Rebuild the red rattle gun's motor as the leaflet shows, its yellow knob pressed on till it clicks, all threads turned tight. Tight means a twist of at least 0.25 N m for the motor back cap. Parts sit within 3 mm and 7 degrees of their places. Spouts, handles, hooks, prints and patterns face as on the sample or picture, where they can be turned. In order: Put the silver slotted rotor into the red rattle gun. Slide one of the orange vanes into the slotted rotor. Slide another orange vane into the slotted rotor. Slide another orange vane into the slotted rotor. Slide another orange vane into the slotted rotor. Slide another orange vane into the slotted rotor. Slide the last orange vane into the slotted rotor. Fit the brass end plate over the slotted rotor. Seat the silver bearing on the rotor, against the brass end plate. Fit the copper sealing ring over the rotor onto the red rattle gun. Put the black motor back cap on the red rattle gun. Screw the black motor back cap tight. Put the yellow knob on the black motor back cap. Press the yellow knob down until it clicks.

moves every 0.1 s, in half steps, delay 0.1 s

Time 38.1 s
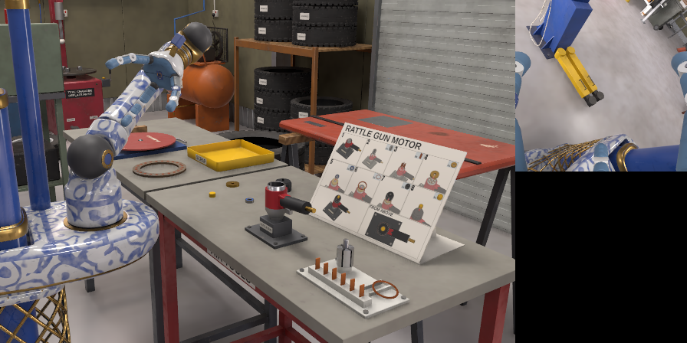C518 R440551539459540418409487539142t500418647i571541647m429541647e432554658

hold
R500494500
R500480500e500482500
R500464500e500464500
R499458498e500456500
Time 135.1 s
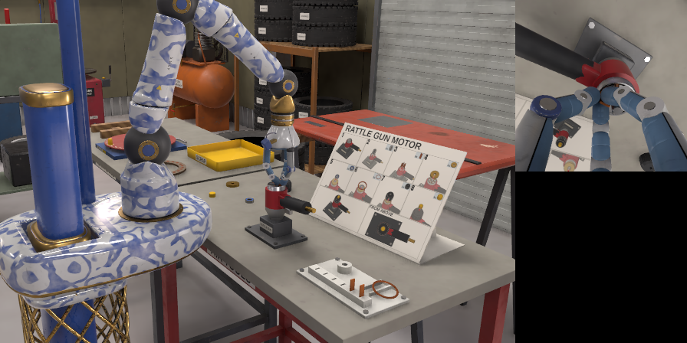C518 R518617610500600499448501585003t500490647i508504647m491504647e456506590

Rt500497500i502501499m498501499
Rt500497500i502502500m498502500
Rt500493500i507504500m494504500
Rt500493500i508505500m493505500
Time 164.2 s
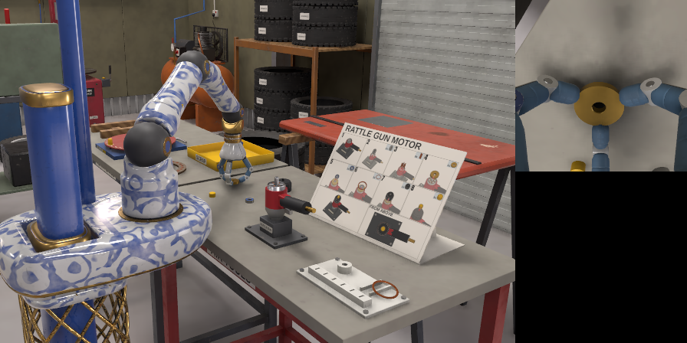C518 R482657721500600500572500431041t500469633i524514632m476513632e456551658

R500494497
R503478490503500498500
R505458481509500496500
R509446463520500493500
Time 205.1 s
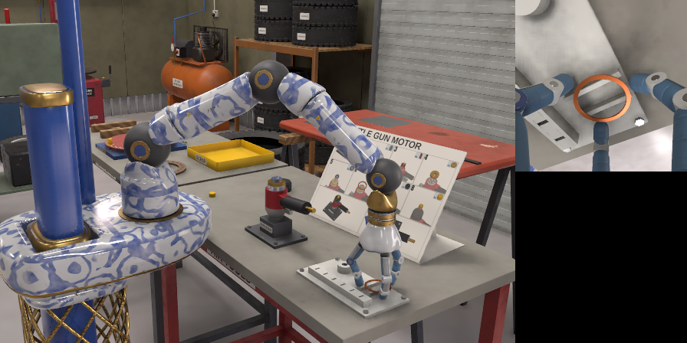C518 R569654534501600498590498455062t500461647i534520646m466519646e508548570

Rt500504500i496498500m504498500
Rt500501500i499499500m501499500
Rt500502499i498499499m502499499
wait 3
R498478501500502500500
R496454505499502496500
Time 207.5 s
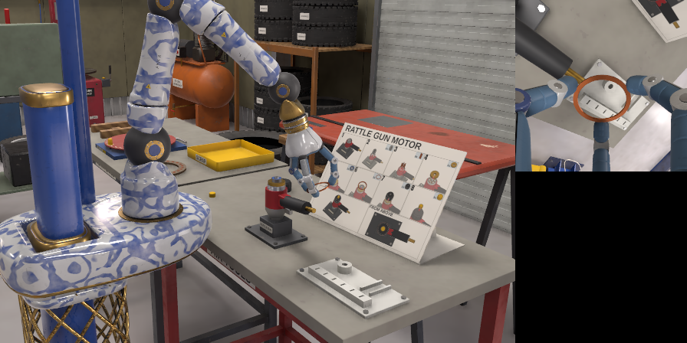C518 R537611581534594498565475428056t500465646i531519646m469518646e450505587

R445478582509512516500
R447484583507512525500
R453494576503512533500
R458504570499512536500
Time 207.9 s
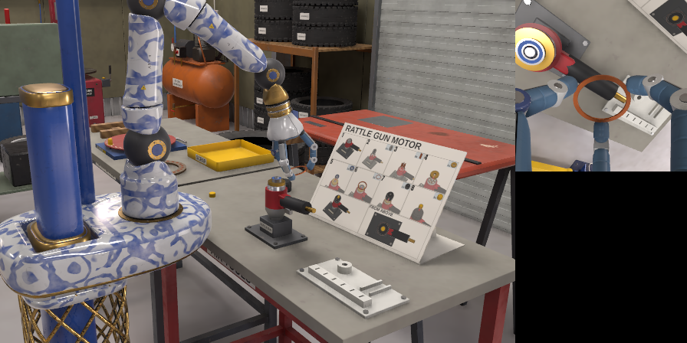C518 R525606599525597503560487421056t500465646i531519646m469518646e441504584

R463524563495510534500
R467542555493508528500
R478550534496506518500
R492544513
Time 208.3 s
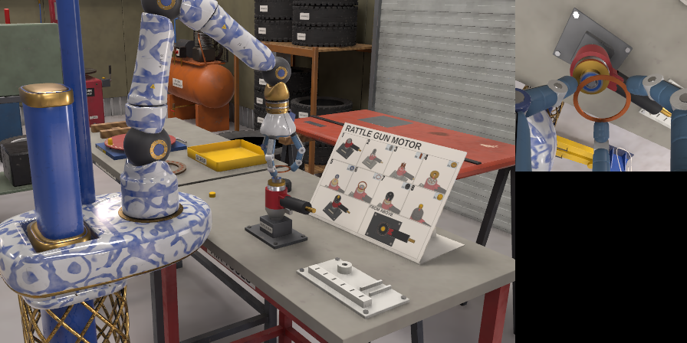C518 R516611612503600499556497417056t500465646i531519646m469518646e449505592

R498528501
hold
hold
hold
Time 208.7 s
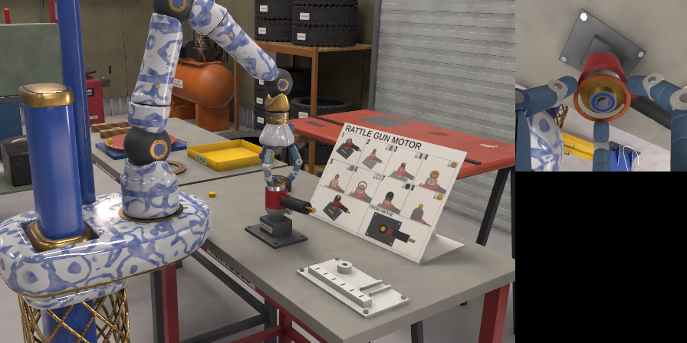C518 R515617614500600499555499416056t500465646i531519646m469518646e453506595

R502504499499500498500
R502508499
R500510500
R500512500
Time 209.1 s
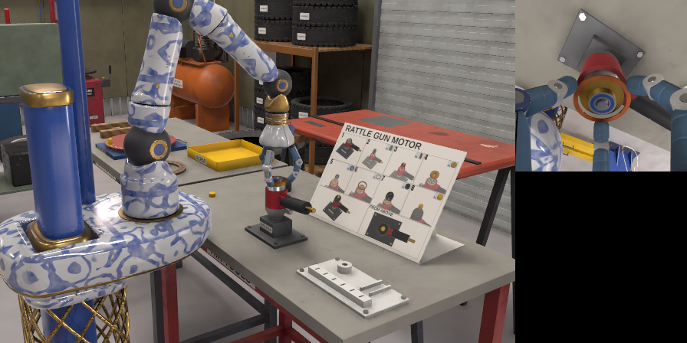C518 R515618614501600498555498416056t500465646i531519646m469518646e453506595

R500512500
R500512500
R500512500502500499500
R500512500
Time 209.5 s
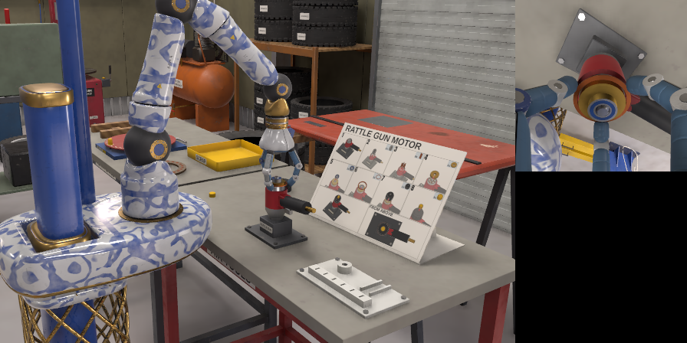C518 R515621614501600498555498416056t500465646i531519646m469518646e455507597

R500512500
R500512500
hold
hold
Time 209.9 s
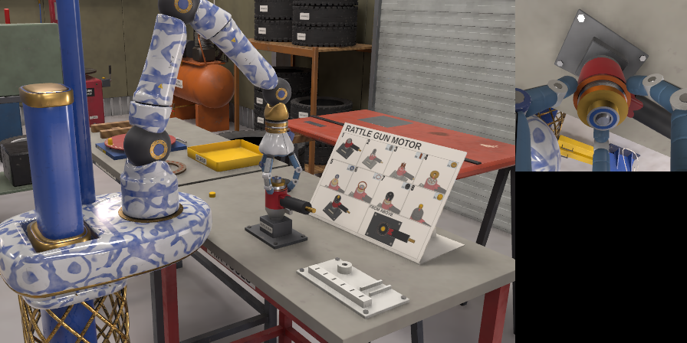C518 R515624614501600499555498416056t500465646i531519646m469518646e456507598

hold
Rt500501500i499499500m501499500
Rt500501500i499500500m500500501
R500498500t500499500i501501500m499501500
Rt500498500i502501500m498501500
R502498499t500497500i503501500
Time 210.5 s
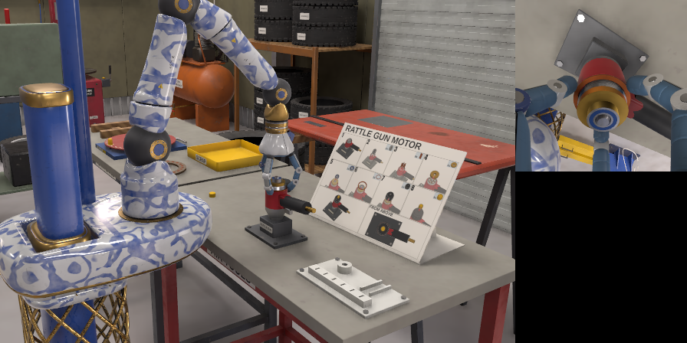C518 R515623614501600499555498416058t500464646i532519646m468519646e456507597

Rt500496500i503502500m497501500
Rt500493500i505503500m495503500
Rt500494500
Rm496502500
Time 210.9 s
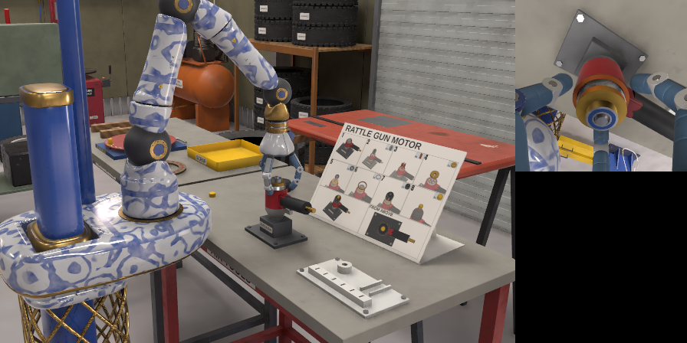C518 R515623614501600499555498416068t500458646i536521646m464521646e456507597

R498486501t500498500
R498464501500498500500i501500500
R494444512501484494500
R490432533505464486500
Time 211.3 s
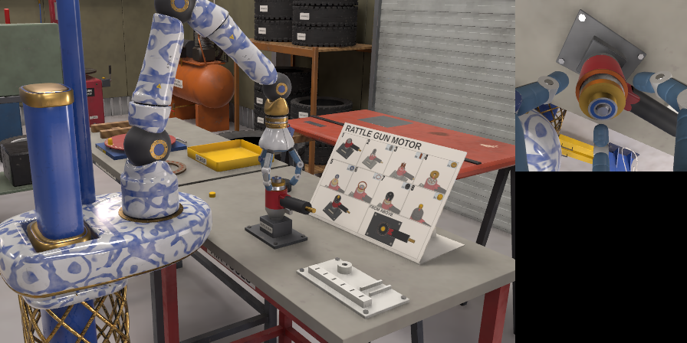C518 R515619614502600499556498417073t500455646i538522646m461522646e454506596

R484440555509448476500
R483466573513442470500
R486490584513440470500
R492504589509438473500
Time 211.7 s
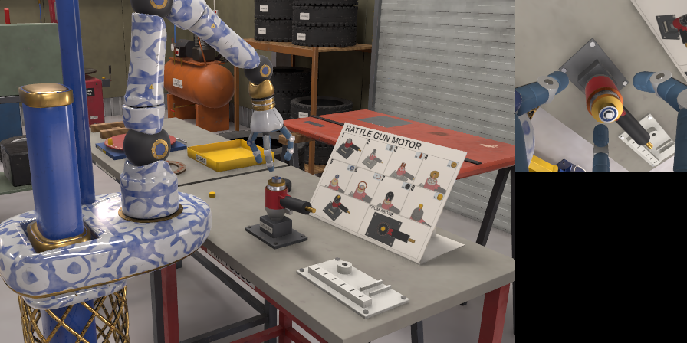C518 R513608627518598509582490443073t500455646i538522646m461522646e442504588

R497510592503436478500
R500516593498434484500
R505520592493432488500
R507524592490432487500
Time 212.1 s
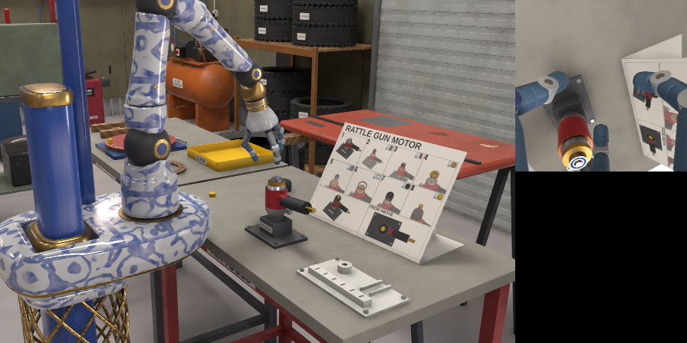C518 R512611647525595520596477486073t500455646i538522646m461522646e443504591

R511526590489432486500
R511528587489432486500
R513530586491432484500
R515532586491432484500
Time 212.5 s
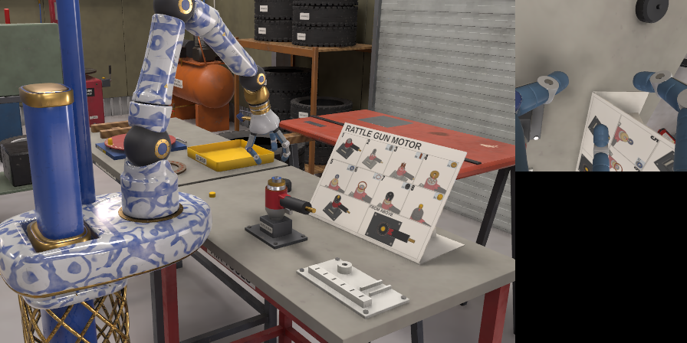C518 R514616665524594524588469535073t500455646i538522646m461522646e452507603

R517534585489434483500
R519536584491434482500
R519540584488434484500
R523542583483436491500
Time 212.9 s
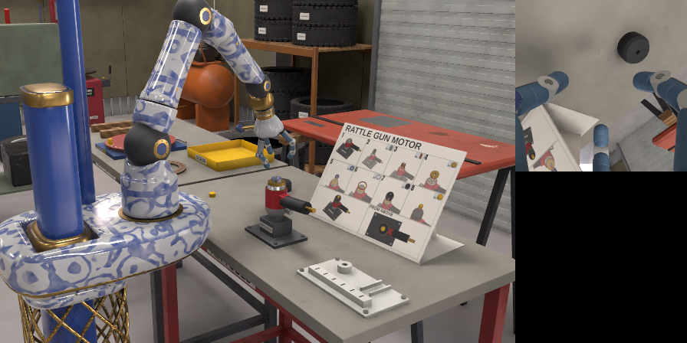C518 R518623684523593528557464574073t500455646i538522646m461522646e462514615

R525546582476438498500e560568570
R524546577468440507500
R522548571465444514500
R524556565465448517500
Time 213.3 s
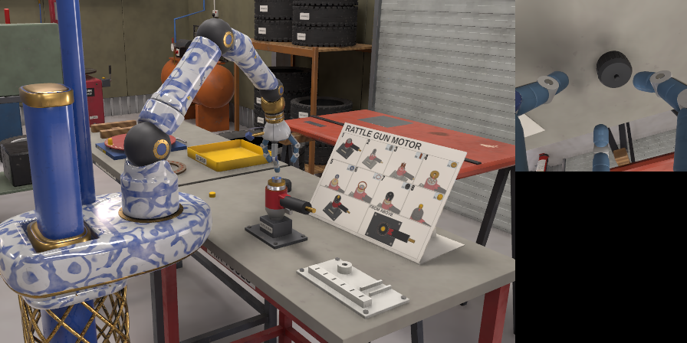C518 R522633700511598515518483597073t500455646i538522646m461522646e474528629

R520560550474454515500
R513558530486466508500
R507540512495480504500
hold
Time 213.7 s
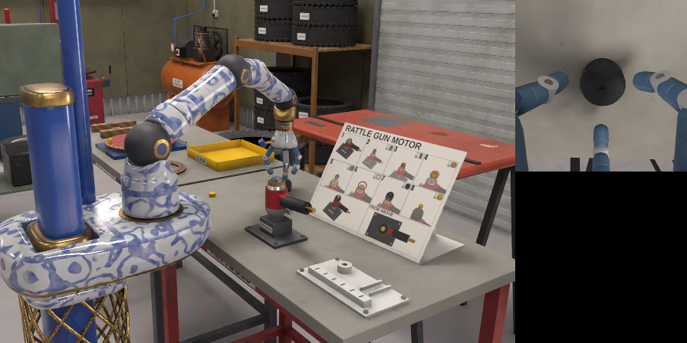C518 R525645708500600500490500599073t500455646i538522646m461522646e485552643

hold
R500498500
hold
R500506500t500505500i496498500m504498500
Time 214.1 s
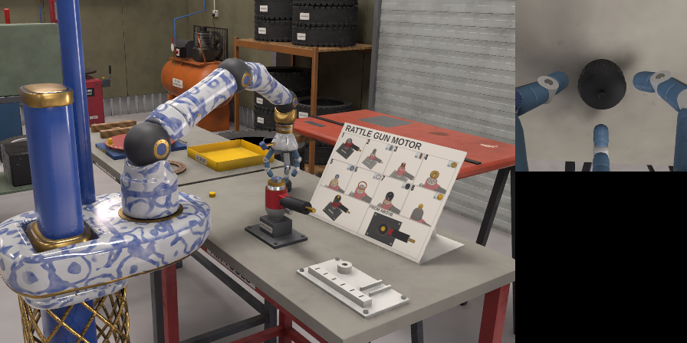C518 R525646708499600500488500599073t500455646i538522646m461522646e485554644

R500518500
R500528500t500505500m504498500
R500530503502500499500t500505500i496498500m504498500
R500528503t500505500m504498500
